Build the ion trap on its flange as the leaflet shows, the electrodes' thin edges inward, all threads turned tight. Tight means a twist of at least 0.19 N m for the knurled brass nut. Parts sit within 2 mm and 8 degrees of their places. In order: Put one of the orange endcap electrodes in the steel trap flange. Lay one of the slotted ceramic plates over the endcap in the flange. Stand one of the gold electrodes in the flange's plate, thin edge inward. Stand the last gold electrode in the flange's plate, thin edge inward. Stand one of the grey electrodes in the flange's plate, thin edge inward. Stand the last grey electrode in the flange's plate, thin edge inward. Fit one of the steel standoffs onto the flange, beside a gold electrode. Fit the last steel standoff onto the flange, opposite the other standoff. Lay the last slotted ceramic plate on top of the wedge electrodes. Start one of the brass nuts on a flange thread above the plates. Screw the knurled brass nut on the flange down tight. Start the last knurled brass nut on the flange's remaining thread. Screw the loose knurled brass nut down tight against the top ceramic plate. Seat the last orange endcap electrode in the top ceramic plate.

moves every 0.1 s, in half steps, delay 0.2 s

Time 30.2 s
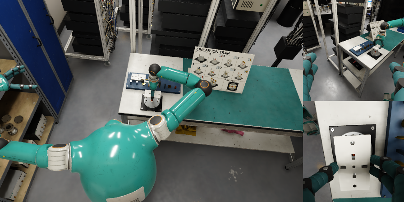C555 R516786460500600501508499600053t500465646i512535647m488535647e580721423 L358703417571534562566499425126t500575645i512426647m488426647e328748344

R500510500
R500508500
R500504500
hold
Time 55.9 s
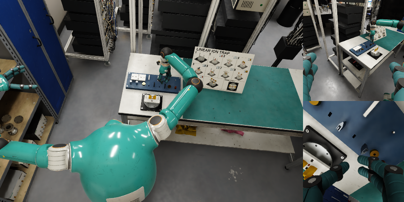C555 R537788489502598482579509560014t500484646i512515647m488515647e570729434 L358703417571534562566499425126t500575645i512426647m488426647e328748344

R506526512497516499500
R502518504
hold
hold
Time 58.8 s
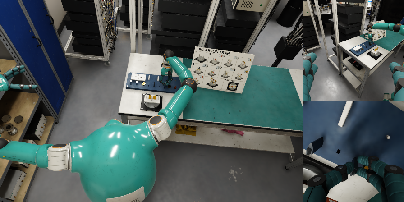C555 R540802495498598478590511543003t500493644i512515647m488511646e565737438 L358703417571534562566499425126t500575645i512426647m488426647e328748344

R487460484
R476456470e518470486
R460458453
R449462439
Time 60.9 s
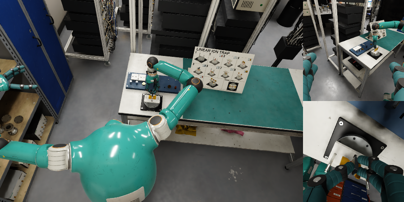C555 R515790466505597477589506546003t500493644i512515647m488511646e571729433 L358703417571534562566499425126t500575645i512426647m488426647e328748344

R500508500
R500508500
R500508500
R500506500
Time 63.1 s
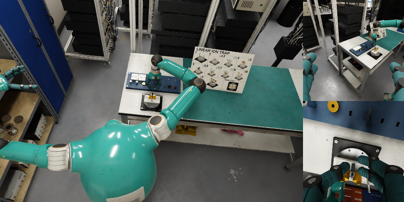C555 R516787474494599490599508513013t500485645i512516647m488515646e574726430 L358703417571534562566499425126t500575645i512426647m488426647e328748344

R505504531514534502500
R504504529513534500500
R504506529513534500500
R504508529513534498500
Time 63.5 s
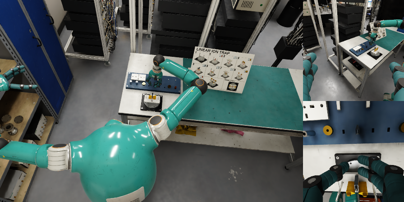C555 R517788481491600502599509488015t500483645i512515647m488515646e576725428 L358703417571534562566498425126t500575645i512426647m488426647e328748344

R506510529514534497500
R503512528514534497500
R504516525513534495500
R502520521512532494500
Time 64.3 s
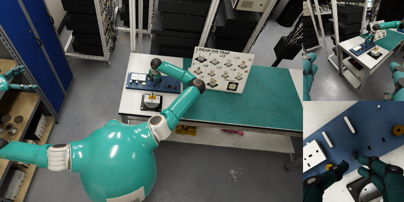C555 R519793493501597522583512445015t500483645i512515647m488515646e574728430 L358703417571534562566499425126t500575645i512426647m488426647e328748344

hold
hold
R502512499
R502522499
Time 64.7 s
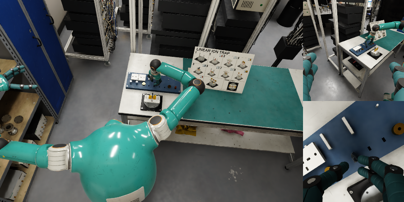C555 R519795493502597523581512443015t500483645i512515647m488515646e573729431 L358703417571534562566499425126t500575645i512426647m488426647e328748344

R500528500
R500524500
R500518500
R500512500500502500500
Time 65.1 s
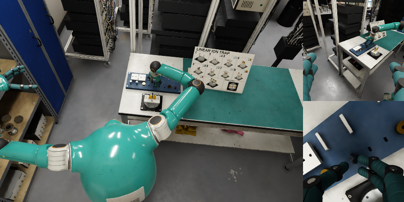C555 R519799493502597523582511443015t500483645i512515647m488515646e573730431 L358703417571534562566499425126t500575645i512426647m488426647e328748344

R500508500
hold
hold
hold
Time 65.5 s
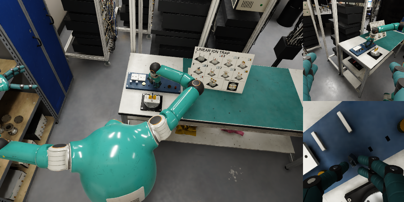C555 R519802493502597523581511443015t500483645i512515647m488515646e573732431 L358703417571534562566499425126t500575645i512426647m488426647e328748344

Rt500509497i500492497
hold
Rt500509497i500492497
Rt500508498i500492497
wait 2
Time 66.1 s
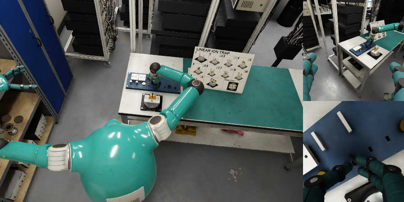C555 R519802493502597523581511443005t500490643i512510645m488515646e573732431 L358703417571534562566499425126t500575645i512426647m488426647e328748344

hold
hold
hold
R500486500
R501470497
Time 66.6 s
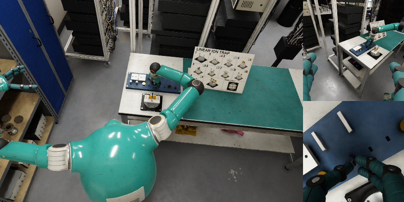C555 R519802493502597523581512443004t500492644i512510645m488515646e573732431 L358703417571534562566499425126t500575645i512426647m488426647e328748344

R499452489
R497438477e512462485
R495430455e518458477
R493432434
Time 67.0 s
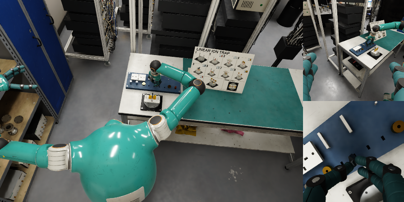C555 R519794491502597523581512443004t500492644i512510645m488515646e574729430 L358703417571534562566499425126t500575645i512426647m488426647e328748344

R490442420
R489452413500498500500
R490468406
R490484406
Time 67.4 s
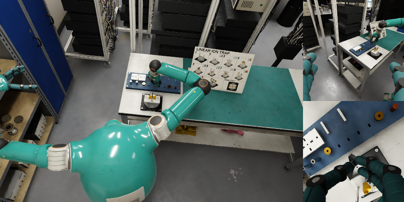C555 R517780476502597523581512443004t500492644i512510645m488515646e578721424 L358703417571534562566499425126t500575645i512426647m488426647e328748344

R489512418
R492534437
R496546462
R497546481
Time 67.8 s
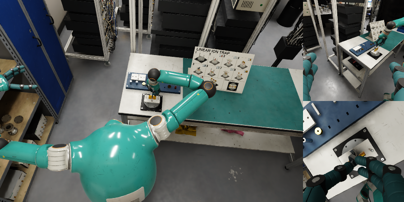C555 R515779457502597524582512443004t500492644i512510645m488515646e583717418 L358703416571534562566499425126t500575645i512426647m488426647e328748344

R498536492
R499524498
R500512500
hold
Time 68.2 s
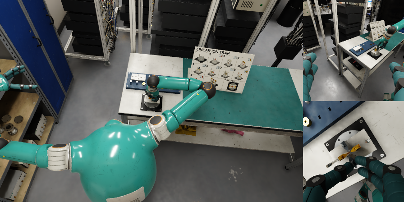C555 R514788453502597523582512443004t500492644i512510645m488515646e583719418 L358703417571534562566498425126t500575645i512426647m488426647e328748344

hold
R498502501499502498500
R496504502501506497500
R496506502501504497500
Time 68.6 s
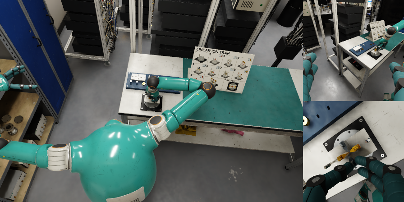C555 R514789453502597523581512443004t500492644i512510645m488515646e583720418 L358703417571534562566499425126t500575645i512426647m488426647e328748344

R498506501
R500506500
R500508500
R500508500
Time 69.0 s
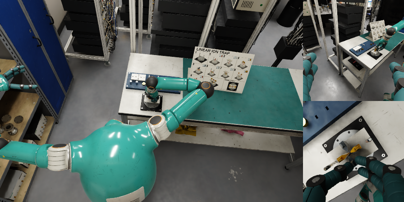C555 R514791454504597523580510441004t500492644i512510645m488515646e582721420 L358703417571534562566499425126t500575645i512426647m488426647e328748344

R500506500
R500504500
R500504500
hold
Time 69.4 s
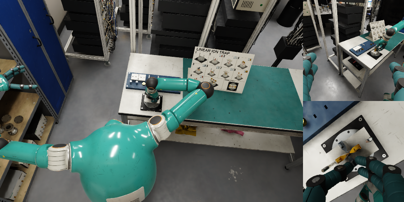C555 R514792454504597523580510441004t500492644i512510645m488515646e582722420 L358703417571534562566499425126t500575645i512426647m488426647e328748344

hold
hold
Rt500502499i500496499
Rt500501500i500499500
Rt500498500i500501500m500502500
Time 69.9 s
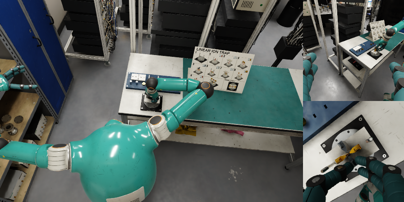C555 R514792454504597523580511441004t500492644i512510645m488515646e582722421 L358703417571534562566499425126t500575645i512426647m488426647e328748344

R500498500t500498500i500502500m500501500
R500486500500504500500m500499500
R497470504498508501500
R489456519496516500500t500498500e485484514
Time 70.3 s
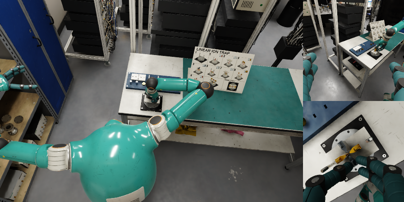C555 R514792454504597523580510441007t500490644i512512646m488516646e582722421 L358703417571534562566499425126t500575645i512426647m488426647e328748344

R480450535494524501500t500496501i500501500m500500501e473492530
R467458555492530502500t500495501i500502501m500501500e460504545
R460474567490532503500t500496501m500501500
R457488574491534505500t500497501
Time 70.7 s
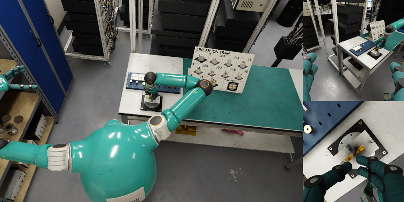C555 R512784458506598520573509432008t500488644i512513645m488515646e579720424 L358703416571534562566499425126t500575645i512426647m488426647e328748344

R457498574494534505500
R457504574494534505500i500501500
R457512574494532505500
R456520572494532505500
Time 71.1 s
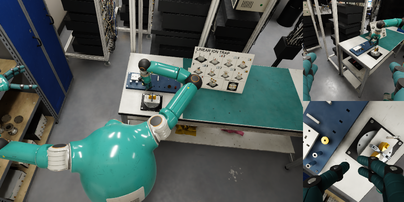C555 R503780473506599511553506415014t500484645i512515646m488515646e567724435 L358703417571534562566498425126t500575645i512426647m488426647e328748344

R459526570496532505500
R462532566496532506500
R466536558496530506500
R478540540498526505500
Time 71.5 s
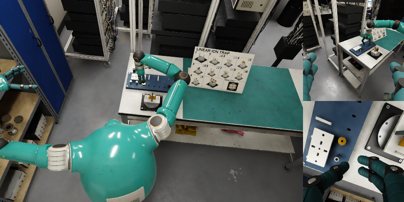C555 R493784488504600504530502405014t500484645i512515646m488515646e552729444 L358703417571534562566499425126t500575645i512426647m488426647e328748344

R486538525498520505500
R493532513499512503500
R497522504501504502500
R500512500
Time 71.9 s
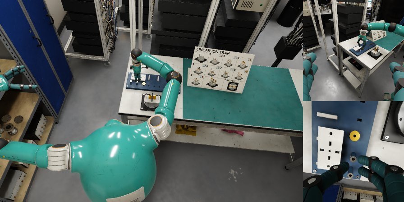C555 R488792498501600500511500401014t500484645i512515646m488515646e543734448 L358703417571534562566499425126t500575645i512426647m488426647e328748344

hold
hold
hold
R500510500
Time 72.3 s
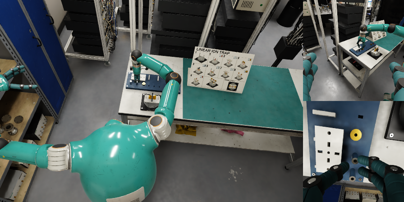C555 R488795498500600501509501400014t500484645i512515646m488515646e543736448 L358703417571534562566499425126t500575645i512426647m488426647e328748344

R500520500
R500524500
R500522500
R499516498
R500510500
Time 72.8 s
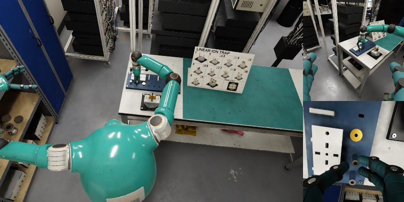C555 R488799498500600501509501400014t500484645i512515646m488515646e543738448 L358703417571534562566499425126t500575645i512426647m488426647e328748344

R500506500
R500502500498502501500
R500500500
R500500500500500500500
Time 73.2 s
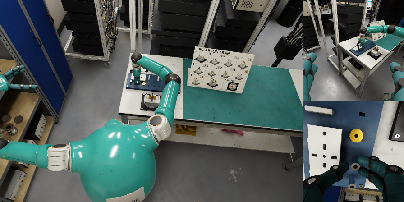C555 R488802498500600501509501400014t500484645i512515646m488515646e543739448 L358703417571534562566499425126t500575645i512426647m488426647e328748344

Rt500504500i500496500m500497500
Rt500505500m500496500
Ri500496500m500496500
Rt500505500i500495500m500496500
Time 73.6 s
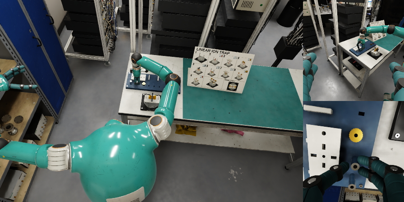C555 R487802498500600500509500400014t500484645i512515646m488515646e542739448 L358703417571534562566499425126t500575645i512426647m488426647e328748344

Rt500501500m500496500
Rt500502499i500499499m500499499
Rt500506497i500497498m500497498
Rt500510495i500494497m500494497
